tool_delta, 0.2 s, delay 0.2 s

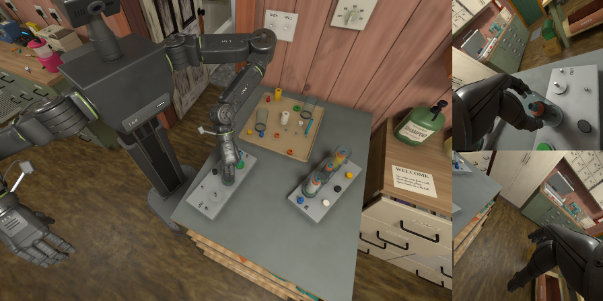R -402 477 110, 0 100 0, 75 0 -67, 81, tips 13 -10 103, 18 89 104, 3 90 105, -11 90 102, -24 88 86. L -21 645 383, 1 100 1, -23 -1 97, 50, tips 13 -5 105, 20 -67 105, 5 -68 105, -8 -35 47, -18 -35 43. Base. Camera 1651, -3 81 58, 100 4 0

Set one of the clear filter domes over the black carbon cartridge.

R500500500t500500500 L500500502500500576485t501477497i499512498m500511498r500500500l500500500 B500500500
